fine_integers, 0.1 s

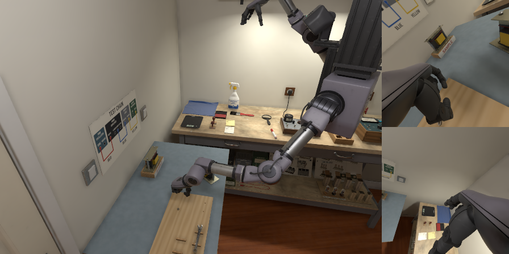R 555 -37 1727, 0 0 -100, 100 0 0, 96, tips 15 -12 123, 26 105 124, 5 106 125, -16 106 122, -40 102 103. L 489 631 958, 0 -1 -100, -100 -2 0, 11, tips 15 -28 109, 23 -65 110, 5 -44 74, -11 -40 66, -27 -38 59. Base. Camera -133 1225 1857, 59 -63 -50, -74 -67 -2
55479,-3691,172652,-22213,-22211,-8,9600,1501,-1205,12306,2592,10542,12444,500,10633,12532,-1610,10618,12174,-3972,10202,10319,48928,63117,95826,22459,-21931,77,1145,1517,-2777,10852,2250,-6485,10978,500,-4358,7382,-1128,-3977,6606,-2704,-3759,5941,0,0,0

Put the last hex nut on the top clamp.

55479,-3690,172650,-22215,-22212,0,9600,1499,-1201,12307,2592,10539,12445,500,10631,12533,-1610,10615,12175,-3972,10200,10320,47325,67143,94736,23642,-20679,29,1092,1511,-2784,10851,2266,-6488,10975,500,-4323,7313,-1140,-3976,6616,-2727,-3751,5947,-10,19,1
